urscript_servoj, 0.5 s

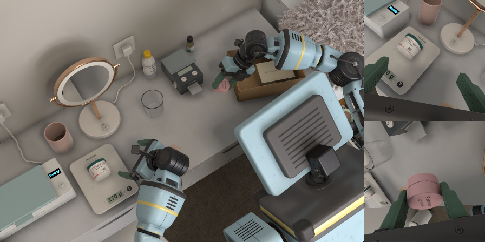R joints 148 17 -91 68 -60 72 66, 648 4 154, 9 53 -84, -24 -81 -53, 49. L joints -4 112 69 120 -112 90 77, 565 408 192, 65 37 -67, 49 -87 0, 110. Torso joints 181. Camera -57 564 1606, 41 -22 -89, -54 -84 -3
servoj([2.5873, 0.3046, -1.5815, 1.1813, -1.0516, 1.2609, 1.1561]) # right
rq_move(141) # right
servoj([-0.0745, 1.9595, 1.1997, 2.0985, -1.9625, 1.5759, 1.3377]) # left
rq_move(1) # left
set_torso([0.181])

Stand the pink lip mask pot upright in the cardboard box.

servoj([2.6037, 0.3361, -1.6281, 1.0750, -0.9669, 1.4320, 1.3801]) # right
rq_move(164) # right
rq_move(0) # left
